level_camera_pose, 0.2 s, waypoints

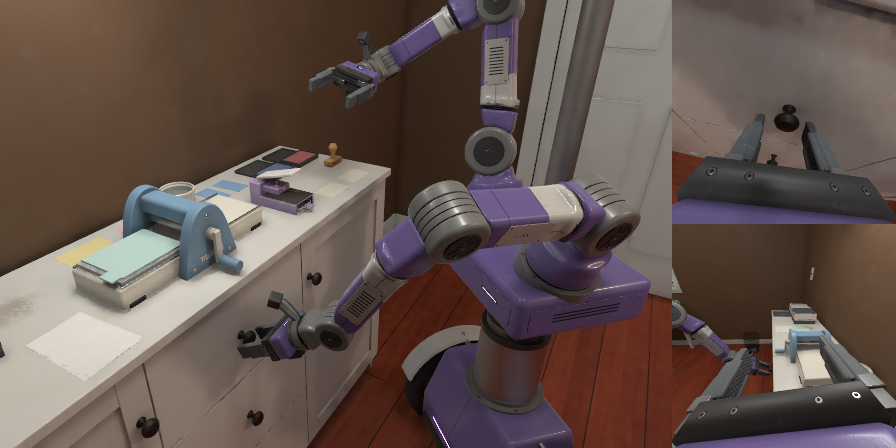R -10 261 1135, -59 14 -79, -80 -23 56, 94. L -171 694 798, -78 50 38, 44 0 90, 53. Camera 1352, 0 47 89, 100 0 0
R498565534441514421420477556094 L457673450422550538544500590053

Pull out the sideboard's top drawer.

L455674451422550538544500590053
